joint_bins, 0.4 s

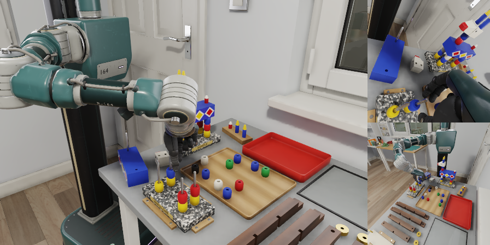R joints 90 46 -96 78 128 -87 -96, 522 -171 92, 1 1 -100, -57 82 0, 26, tips 15 26 124, 24 68 125, 6 67 125, -10 41 64, -21 40 58. Torso joints 564. Camera 876 -627 457, -53 74 -41, 82 58 -1

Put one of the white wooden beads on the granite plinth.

118 79 127 61 131 131 120 70 128 128 128 128 128 128 129 129 128 128 128 128 128 128 128 129
